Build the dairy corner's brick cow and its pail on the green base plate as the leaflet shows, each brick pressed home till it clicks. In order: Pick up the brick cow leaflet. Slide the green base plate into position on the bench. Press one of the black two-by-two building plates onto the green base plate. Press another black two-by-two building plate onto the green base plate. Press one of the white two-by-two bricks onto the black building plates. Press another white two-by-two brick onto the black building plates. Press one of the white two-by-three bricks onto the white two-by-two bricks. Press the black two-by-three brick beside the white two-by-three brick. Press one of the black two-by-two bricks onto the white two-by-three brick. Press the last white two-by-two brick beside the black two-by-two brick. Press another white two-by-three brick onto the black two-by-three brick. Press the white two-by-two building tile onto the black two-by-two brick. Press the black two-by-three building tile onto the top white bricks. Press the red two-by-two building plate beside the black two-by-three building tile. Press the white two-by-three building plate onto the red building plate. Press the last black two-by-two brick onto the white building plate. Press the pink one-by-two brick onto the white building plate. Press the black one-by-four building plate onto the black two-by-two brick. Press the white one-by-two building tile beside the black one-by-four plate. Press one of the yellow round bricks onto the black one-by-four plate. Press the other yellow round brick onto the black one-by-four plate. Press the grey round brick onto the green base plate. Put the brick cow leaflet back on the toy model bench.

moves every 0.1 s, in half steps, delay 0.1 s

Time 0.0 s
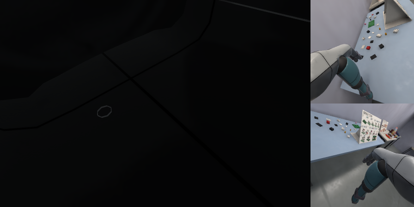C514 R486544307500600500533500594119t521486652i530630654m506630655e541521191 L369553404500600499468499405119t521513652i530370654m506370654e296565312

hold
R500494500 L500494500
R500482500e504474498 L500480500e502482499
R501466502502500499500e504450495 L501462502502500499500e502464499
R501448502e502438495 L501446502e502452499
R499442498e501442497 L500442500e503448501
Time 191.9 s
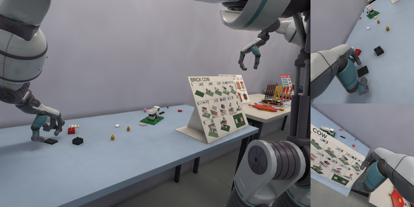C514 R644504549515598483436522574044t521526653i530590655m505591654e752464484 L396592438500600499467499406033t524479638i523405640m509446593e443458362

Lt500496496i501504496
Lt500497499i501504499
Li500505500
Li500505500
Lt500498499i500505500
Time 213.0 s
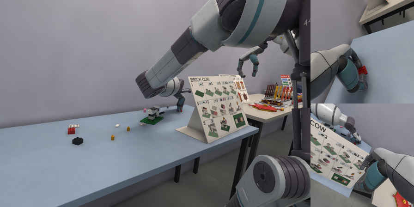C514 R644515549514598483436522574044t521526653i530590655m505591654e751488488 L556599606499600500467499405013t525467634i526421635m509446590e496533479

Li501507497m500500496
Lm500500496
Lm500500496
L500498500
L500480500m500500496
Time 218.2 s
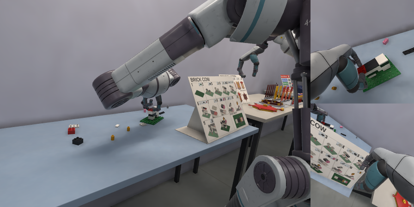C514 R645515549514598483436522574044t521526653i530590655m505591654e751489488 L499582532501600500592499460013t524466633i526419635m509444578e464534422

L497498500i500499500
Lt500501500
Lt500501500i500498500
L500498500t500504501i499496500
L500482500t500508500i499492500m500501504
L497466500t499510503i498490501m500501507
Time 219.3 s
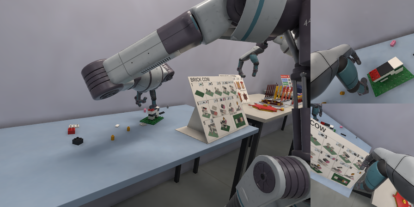C514 R644515549514598483436522574044t521526653i530590655m505591654e751489488 L484576525500600499589499455034t523480639i523405640m509445591e452519411

L404502452501512499500
L421504460500512497500
L445502473500508500500t501500500
L462502482500506500500
L466502483500504500500
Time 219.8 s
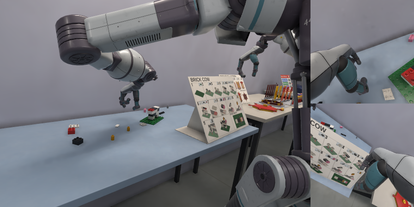C514 R644515549514598483436522574044t521526653i530590655m505591654e751488488 L466577516500600499585499448033t523479639i523405640m509445592e442495400

L466500483500504500500
L465502482500506500500e480402511
L467502484500506500500e479368538
L473502487500504500500e486346568
L475502489499504499500e497352579
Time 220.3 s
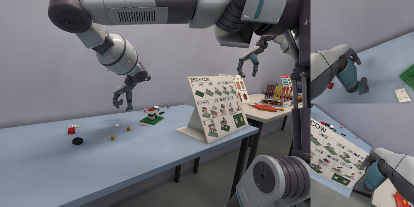C514 R644515549514598483436522574044t521526653i530590655m505591654e751488488 L457577511500600500583500444033t524479639i523405640m509445592e437471402

L475504486e506388559
L473498487499502499500e508428537
L473500484500502500500e507450521
L473500484500504500500e507458516
L473500487500504500500
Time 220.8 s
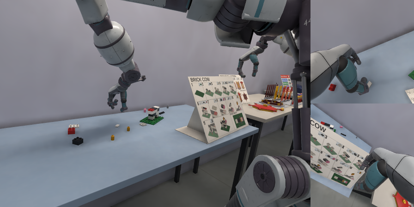C514 R644515549514598483436522574044t521526653i530590655m505591654e751488488 L450578508501600500581499441033t524479639i523405640m509445592e438444415

L473500487500504500500
L473502487500504500500
L446502474500508500500
L408504456500512500500e513440501
L384502443500514500500e514440497
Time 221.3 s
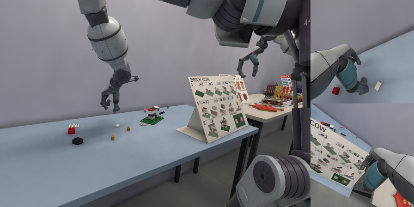C514 R644515549514598483436522574044t521526653i530590655m505591654e751488488 L439578503500600500577499436033t524479639i523405640m509445592e439435417

L380504439500516500500e509460483
L387506443500514500500e501488473
L397510450500512500500e497504466
L415524457500510500500e492526469
L436536467501508501500e489542472
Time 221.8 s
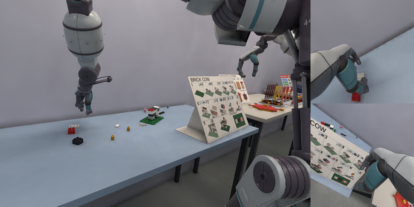C514 R644516549514598483436522574044t521526653i530590655m505591654e751488488 L410581488501600499567499426033t524479639i523405640m509445592e441427412

L458546480501506501500e487552479
L479556487
L492538497501502501500
L497516500
hold
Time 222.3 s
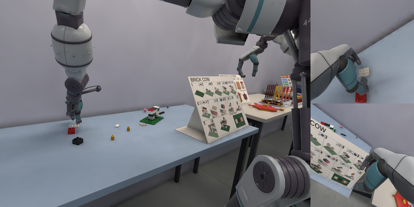C514 R644515549514598483436522574044t521526653i530590655m505591654e751488488 L403592485501600500564499423033t524479639i523405640m509445592e438439407

hold
L499516504t500500499i500501499
L494532508t500496495i501504495
L494540506i501505495
L494532506t500496496i501504497
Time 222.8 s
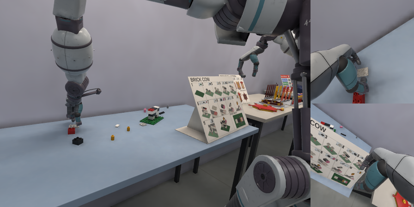C514 R644516549514598483436522574044t521526653i530590655m505591654e751488488 L402596486500600500564499423030t524476636i524408637m509445592e437443407

L499520501i500503499
Li501505500
Lt501499500i501505500
Lt500496500i500505500
Lt500495500i500505500
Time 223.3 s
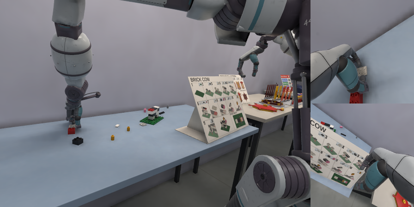C514 R644515549514598483436522574044t521526653i530590655m505591654e751488488 L402599486500600500564500423023t524473633i525414635m509445592e437448406

L500502500500502500500i501505500
Lt500497500i501505500
Lt500497500i501505500
Lt500497500i500505500
Lt500500499i499500500
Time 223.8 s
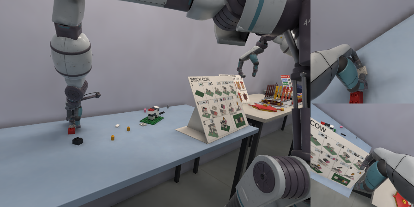C514 R644515549514598483436522574044t521526653i530590655m505591654e751488488 L402600486500600500564500423014t524468634i526421636m509445592e437449406

Lt500499499i500502499
Lt500496498i501504497m500501496
Lt500494498i501506497
Lt500495498m500500496
Lt500495498i501508497m500500496
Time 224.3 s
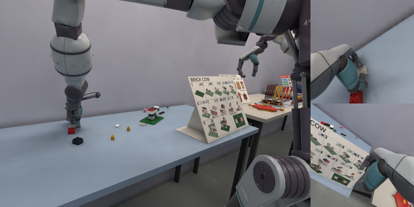C514 R644515549514598483436522574044t521526653i530590655m505591654e751488488 L402600486500600500564500423013t524467633i526421636m509446589e437448406

Lm500500496
Lm500500496
L500496500m500500496
L501478501
L506456503500498500500m500500496
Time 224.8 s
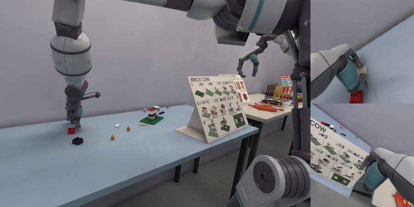C514 R644515549514598483436522574044t521526653i530590655m505591654e751488488 L402599486500600500563500423013t524467634i526421636m509446583e437448406

L527446513500496500500
L552452524500492500500
L583464541500488500500m500499498
L607474551499486499500e506478534
L622478557499484499500
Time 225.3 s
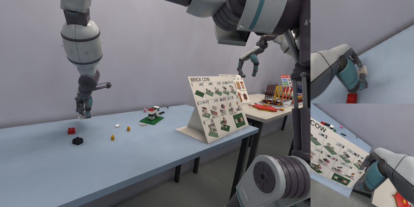C514 R644515549514598483436522574044t521526653i530590655m505591654e751488488 L415587492500600501569500428013t524467634i526421636m509445579e439437409

L623478558497480500500
L624478560499480499500
L622480557499480499500
L598484547499484499500
L571488534499488499500
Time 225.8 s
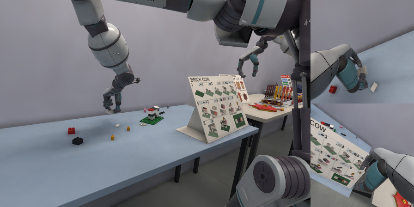C514 R644515549514598483436522574044t521526653i530590655m505591654e751488488 L447581508501600500581499442013t524467634i526421636m509445578e437447411

L555488530500490500500
L555488527500490500500
L564488533503488500500e523654477
L575488538503486500500e534656503
L583486544500486500500e542652528
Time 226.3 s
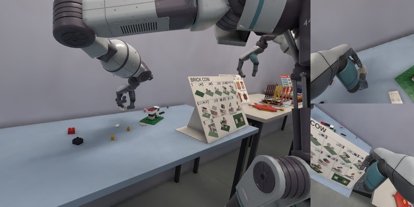C514 R644515549514598483436522574044t521526653i530590655m505591654e751488488 L463577515502600500587498451013t524467634i526421636m509445578e439482402

L593484548499484501500e552648552
L603484552499484501500e562640576
L606484555501484501500e568624588
L603492552501486501500e565596593
L579506540500490500500e548560576
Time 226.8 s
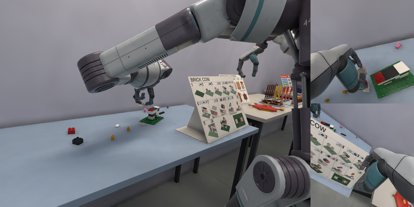C514 R644516549515597483436522574044t521526653i530590655m505591654e751488488 L490572528502600500594498465013t524467634i526421636m509445578e453519416

L545522526e532534544
L520524511500498500500e517520517
hold
L500504500
hold
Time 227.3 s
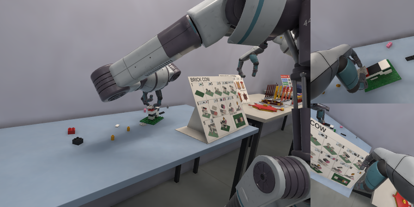C514 R644515549514598483436522574044t521526653i530590655m505591654e751489488 L499576533502600500595498468013t524467634i526421636m509445578e461528427

hold
hold
L500506497
L500510497499502499500
L500514497
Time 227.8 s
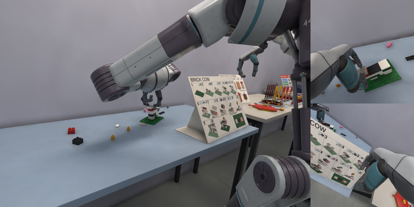C514 R644515549514598483436522574044t521526653i530590655m505591654e751489488 L499577533502600500595498468013t524467634i526421636m509445578e460528426

L500512500
L501512499
L501512499
L501516499
L501518499
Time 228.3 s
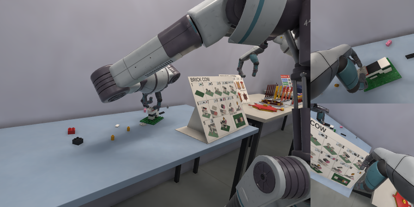C514 R644515549514598483436522574044t521526653i530590655m505591654e751489488 L499579533503600500594497467013t524467634i526421636m509445578e461529426

L501520499
L501522499
L501520499
hold
hold
L500508500t499497499i501507498
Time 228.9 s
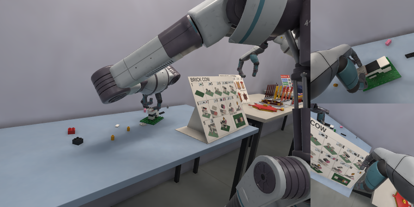C514 R645515549514598483436522574044t521526653i530590655m505591654e751489488 L499580533503600500594497467013t524466633i526420636m509445578e461530425

L500502500t500499500i501503500
L500500500t500501500i500499500
hold
Lt500502500
L499498499t500502500i499498500
L499482499t500503500i499496500
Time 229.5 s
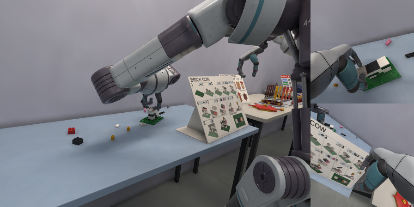C514 R644515549514598483436522574044t521526653i530590655m505591654e751489488 L499580532503600499594497467016t524468633i526418636m509445578e461530425

L500460500t500506501i499491500m500501504
L501436501t500505500i499493499m500501507e487478513
L501424501t500503500m500500507
L499430501m500500508
L500450500m500500507
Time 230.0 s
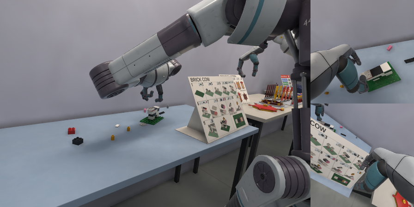C514 R644515549514598483436522574044t521526653i530590655m505591654e751488488 L499564533503600500594497467025t524473633i525410635m509445586e459525428

L500474500m500500506
L500492500
hold
Lm500500501
hold
Le510516496
